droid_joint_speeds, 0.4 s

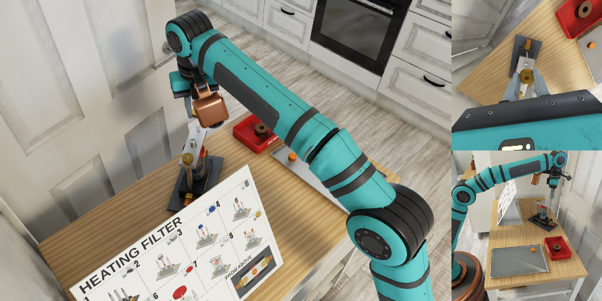R joints -19 23 54 0 103 -151, 820 257 244, -1 0 -100, -18 -98 1, 27. Camera 154 507 893, 59 -30 -75, -45 -89 0

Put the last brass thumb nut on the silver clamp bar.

[0.00, -0.02, 0.11, 0.01, -0.08, -0.16, 0.99]
